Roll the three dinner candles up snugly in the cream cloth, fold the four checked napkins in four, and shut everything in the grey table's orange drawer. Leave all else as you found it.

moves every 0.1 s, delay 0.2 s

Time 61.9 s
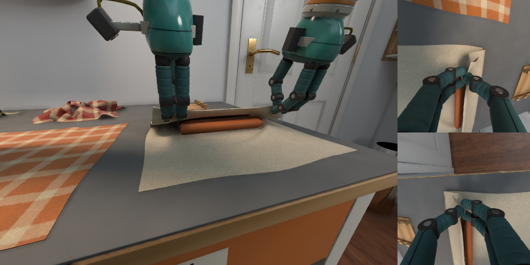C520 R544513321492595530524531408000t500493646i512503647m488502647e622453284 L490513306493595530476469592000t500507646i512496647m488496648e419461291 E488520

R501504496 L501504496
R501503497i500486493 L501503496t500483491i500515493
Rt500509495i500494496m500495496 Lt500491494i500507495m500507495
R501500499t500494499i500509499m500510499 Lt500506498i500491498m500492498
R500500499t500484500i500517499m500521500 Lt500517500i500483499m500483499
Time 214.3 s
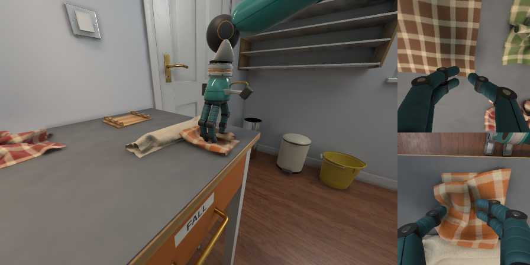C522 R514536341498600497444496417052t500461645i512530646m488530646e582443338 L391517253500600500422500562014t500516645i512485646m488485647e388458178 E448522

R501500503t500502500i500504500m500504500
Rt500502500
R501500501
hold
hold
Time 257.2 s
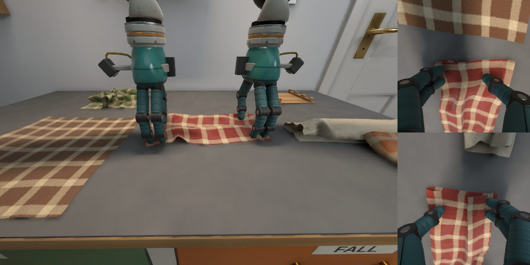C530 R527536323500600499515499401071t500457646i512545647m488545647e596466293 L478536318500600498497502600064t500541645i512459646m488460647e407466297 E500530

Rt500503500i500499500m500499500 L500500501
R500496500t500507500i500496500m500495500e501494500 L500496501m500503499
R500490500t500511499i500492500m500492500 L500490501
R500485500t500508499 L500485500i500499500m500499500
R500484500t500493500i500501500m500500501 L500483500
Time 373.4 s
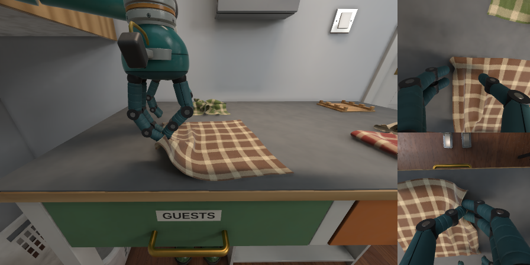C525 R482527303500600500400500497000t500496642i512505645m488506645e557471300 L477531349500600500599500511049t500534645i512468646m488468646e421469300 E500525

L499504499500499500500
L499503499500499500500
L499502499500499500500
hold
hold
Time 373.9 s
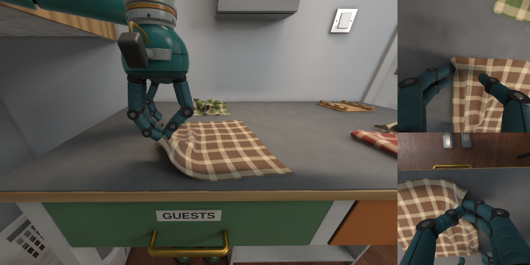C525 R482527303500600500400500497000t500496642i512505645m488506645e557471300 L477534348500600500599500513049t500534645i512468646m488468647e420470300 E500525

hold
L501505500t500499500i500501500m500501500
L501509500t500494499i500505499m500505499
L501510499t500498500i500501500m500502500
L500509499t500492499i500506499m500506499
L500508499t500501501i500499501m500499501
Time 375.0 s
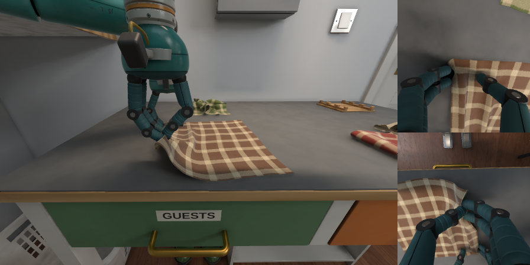C525 R482527303500600500400500497000t500496642i512505645m488506645e557471300 L477539348500600500599500513043t500531646i512471647m488471647e420473300 E500525

L503502500t500489497i500509498m500509498
R500500500 L503502500t500483495i500514497m500514497
L502501500t500480493i500517496m500518496
L503501500t500485495
L502500501t500493499i500507499m500508499
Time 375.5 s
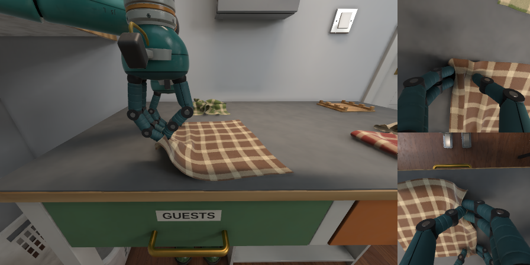C525 R482527303500600500400500497000t500496642i512505645m488506645e557471300 L478540348500600500599500513031t500523644i512476646m488475646e421473300 E500525

L502499501t500500502m500503500
L502499501t500505504i500498502m500498502
L502500500t500509505i500495503m500494503
L502500500t500511504i500492503m500491503
L502500500t500507503i500495502m500495502
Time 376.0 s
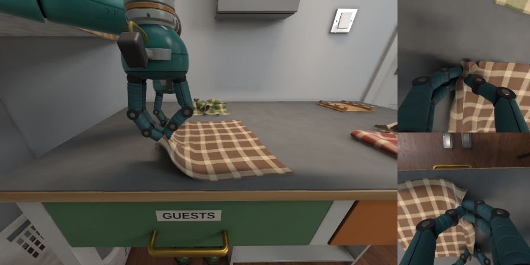C525 R481527303500600500400500497000t500496642i512505645m488506645e557471300 L479540348500600500599500513002t500509641i512489643m488490643e422473300 E500525

L502501500t500505502
L502501500t500501502i500501501m500501501
L502501500t500496499i500504499m500503499
L503502500t500489496i500510497m500510497
L503502500t500481491i500516494m500516494
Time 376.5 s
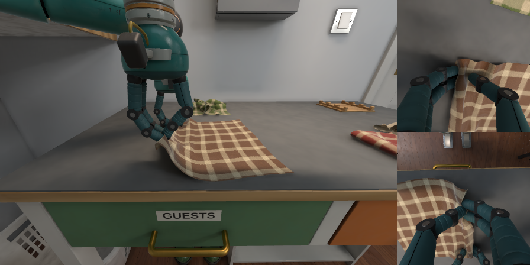C525 R481527303500600500400500497000t500496642i512505645m488506645e557471300 L480539348500600500599500513016t500517645i512483646m488483646e423473300 E500525

L502501501t500480490i500517493m500517493
L502500501t500485492i500513494m500513494
Lm500512495
L501500500i500513494
Lt500486493
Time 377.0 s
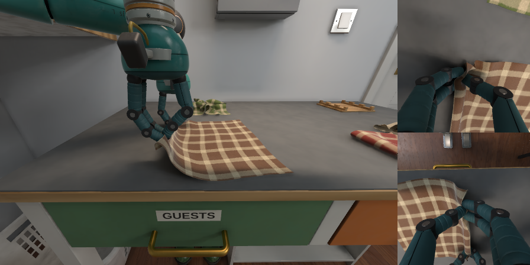C525 R481527303500600500400500497000t500496642i512505645m488507645e557471300 L481540348500600500599500513000t500505640i512492644m488493643e424473300 E500525

hold
Li500514494
Lm500512494
Lt500486492i500515494
Lm500513494
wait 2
L501498500t500485492i500515493
L501495500
L501493500
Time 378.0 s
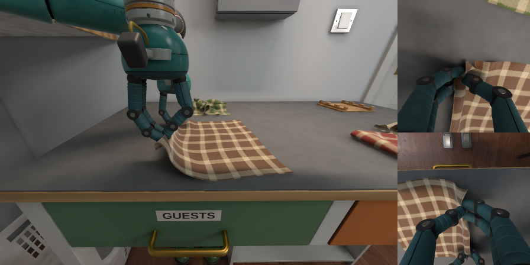C525 R482527303500600500400500497000t500496642i512505645m488507645e557471300 L482540348500600500599500513000t500504641i512492645m488494644e425473300 E500525

L500492501
L501489501m500513494
L502486501500502500500
L503484502500503500500
L503484502500504500500i500516493
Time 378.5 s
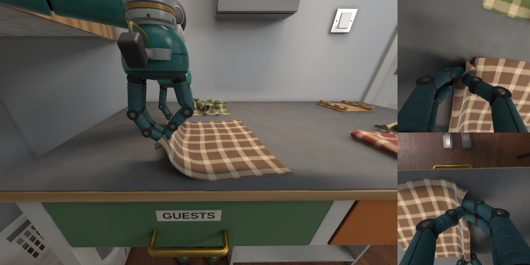C525 R482527303500600500400500497000t500496642i512505645m488507645e557471300 L482535348500600500599500513000t500504641i512492645m488494644e425471301 E500525

L503485502500504500500
L502488502
L502493501499501500500t500484491m500513493
L501497501500501500500
hold
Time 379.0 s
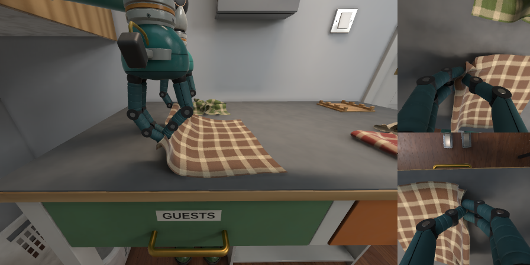C525 R481527303500600500400500497000t500496642i512505645m488506645e557471300 L484528349500600500600500507000t500504641i512492645m488494644e426467301 E500525

hold
R500498499 L500499500m500514493
R502490498500501500500 L501490498500501500500
R505480496500502500500 L502479496500502500500
R507471494 L503471494500503500500
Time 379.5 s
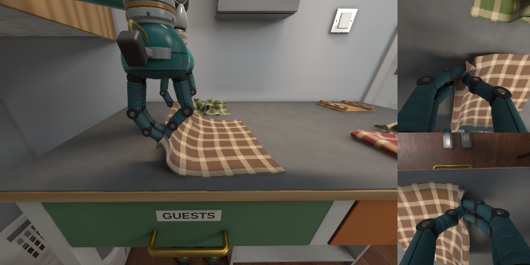C525 R482526303500600500400500497000t500496642i512505645m488506645e557471300 L484527349500600500600500506000t500504642i512492645m488494644e427467301 E500525

R507467493500502500500 L503467492499503500500
R506466493e503478500 L503466492
R504468494e502478499 L502468492500502500500
R502471494499501499500 L500471493
R499472494 L499472493
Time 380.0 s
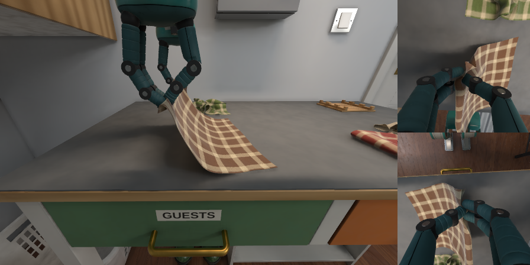C525 R485510300500600501400500500000t500496642i512505645m488506645e560462300 L485510346500600500600500502000t500504642i512492645m488495644e426459301 E500525

R499476493 L499477493
R498475493e498477497 L498475494
R498477493e499473496 L498477494
R497478493500500500500e498477496 L498478493
R497480494 L497480493
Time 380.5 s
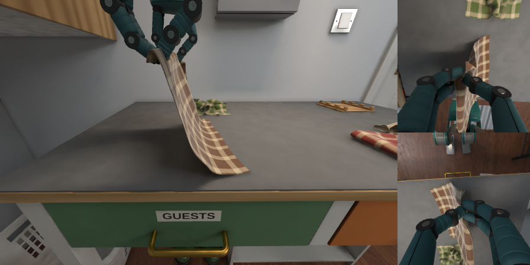C525 R485496296501600500400501501000t500496642i512505645m488506645e559452299 L485496342500600500600500501000t500504642i512492645m488495644e424452300 E500525

R497479494 L497479494e497484496
R495481493 L495482494e496481495
R494482493e494483495 L494482494e494482494
R492483494e494478493 L493483494e494487495
R492484494e493482494 L492484494e494490496
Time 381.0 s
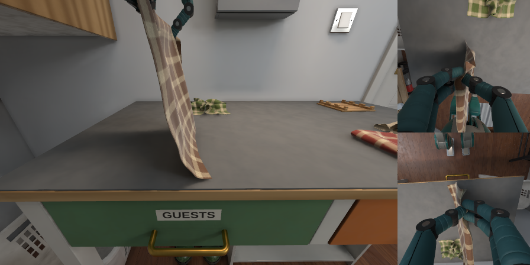C525 R482484293501600500400501501000t500496642i512505645m488506645e557442298 L483485339500600500600500501000t500504642i512492645m488495644e422444298 E500525

R493487495e493489496 L493487495e495491497
R494491497 L494491497e496492497
R496495498 L497495499e498495498
R499498499 L499498499e500498500
Le500500501
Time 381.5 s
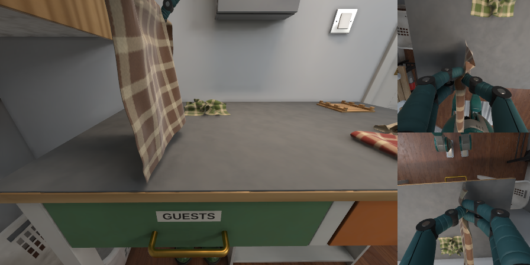C525 R479478290501600500400501501000t500496642i512505645m488506645e553435295 L479478336500600500600500501000t500504642i512492645m488495644e419439295 E500525

hold
hold
hold
hold
hold
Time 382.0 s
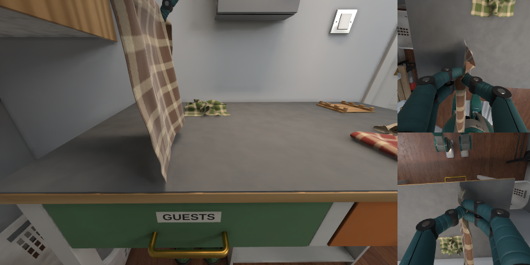C525 R479478290501600500400501501000t500496642i512505645m488506645e553435295 L479479336500600500600500501000t500504642i512492645m488495644e419439295 E500525

R502502500 L503505500
R505504500 L505510500500501500500
R508506500 L507514500
R509507500 L509515500500501500500
R512508500 L512515500
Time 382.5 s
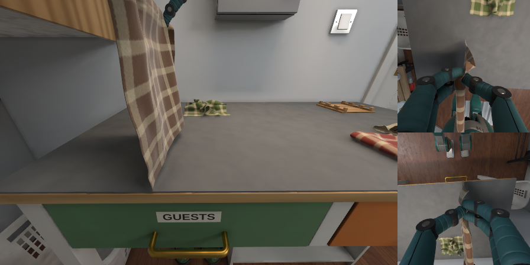C525 R480479290501600500400501501000t500496642i512505645m488506645e554435295 L480481336500600500600500500000t500504642i512492645m488495644e419440295 E500525

R514509500 L514513501
R517510500 L517513501
R519511500 L519512500
R519511500 L519511500
R519510500 L519511500
